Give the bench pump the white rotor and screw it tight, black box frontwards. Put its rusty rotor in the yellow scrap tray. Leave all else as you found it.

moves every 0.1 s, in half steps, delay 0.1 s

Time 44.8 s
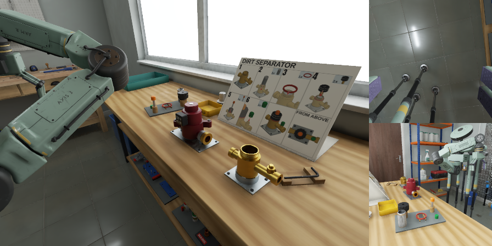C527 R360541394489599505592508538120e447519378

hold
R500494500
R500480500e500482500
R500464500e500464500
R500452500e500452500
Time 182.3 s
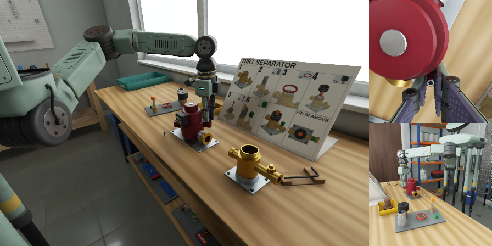C527 R516573408500600500551500586009e427504424

R504500504500596500500e503534512
R506500504500620500500
R506500502500624500500
R506500502500624500500
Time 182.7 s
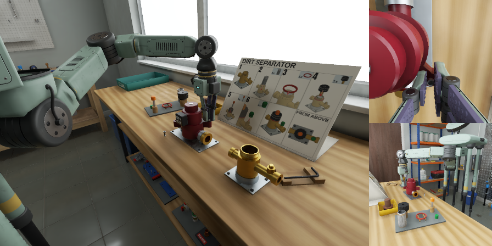C527 R517573409500600500593500537009e428511427

R506500500500626500500
R506500498500628500500
R506500496500626500500
R506500496500624500500
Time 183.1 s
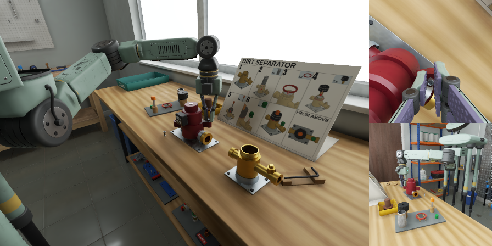C527 R518573409500600500587500451009e430516428

R504500494500628500500
R502500494500628500500e510530505
R502500494498626500500
R500500494498624500500
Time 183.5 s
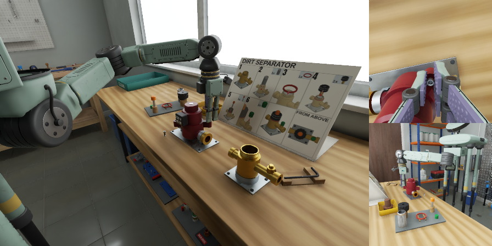C527 R519573408500600500515501401009e432522429

R498498494500624500500
R496498494500626500500
R496498496500626500500
R494498496498626500500
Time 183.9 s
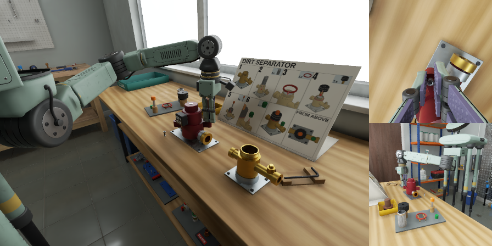C527 R519573406500600500433500426009e432526430

R494498498498624500500
R494498500500626500500e490492501
R494498500500618500500
R496498500500576500500
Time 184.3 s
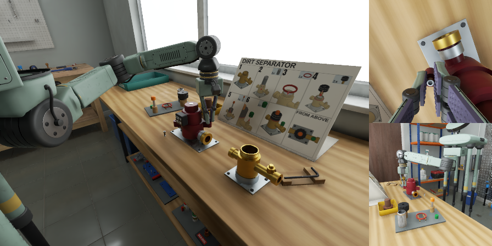C527 R517573406500600500400500506009e431526430

R498498500500530500505
hold
hold
hold
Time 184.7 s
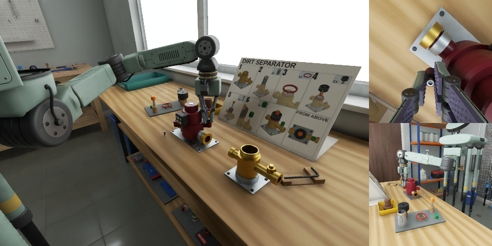C527 R517573406500600500404500528014e431526430

R500502500500492500500
R502502500500450500500
R506500500500406500500
R508500500500380500500
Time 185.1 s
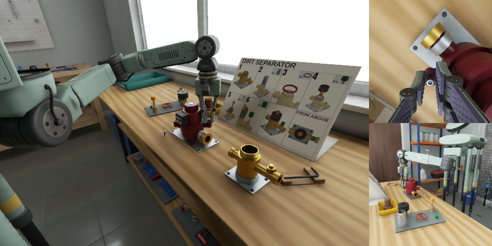C527 R517573406500600500400500506014e431525430

R508500500500374500500
R506500502500374500500
R504498504500372500500
R504498506500372500500
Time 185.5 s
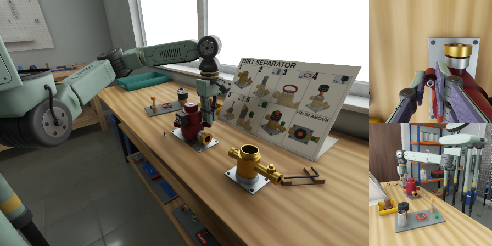C527 R519573406500600500432500427014e432520429

R502500508500374500500
R502500508500374500500
R500500508500374500500
R498500506500372500500
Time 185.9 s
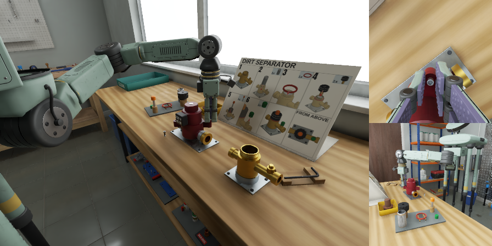C527 R519573408500600500514500401014e431515427

R496500506500374498500
R496500504500374500500
R494500504500374500500e494488498
R494500502500372500500e494500502
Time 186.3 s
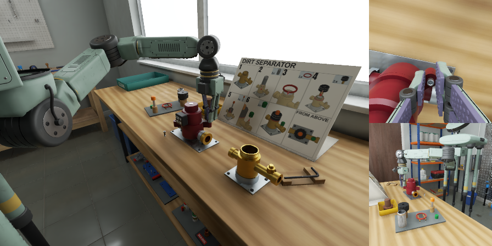C527 R518573409500600500586500449014e429510426

R492500502500372500500
R494498500500374500500e494502502
R494498498500374500500
R494502498500374500500e494486496
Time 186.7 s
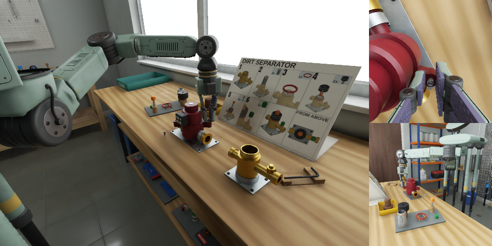C527 R517573409500600500594500535014e428510426

R494500498500382500500
R496500496500426500500
R500500498500468500500
hold
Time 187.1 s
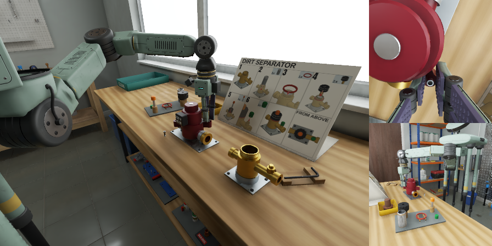C527 R516573408500600500551500586014e427505425

hold
R500500500500502500493
hold
R500500500500500500500
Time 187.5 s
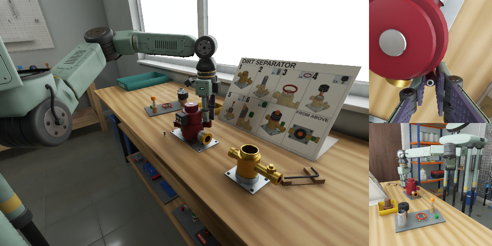C527 R516573408500600500551500586012e427505425

hold
hold
hold
R500498500500508500500
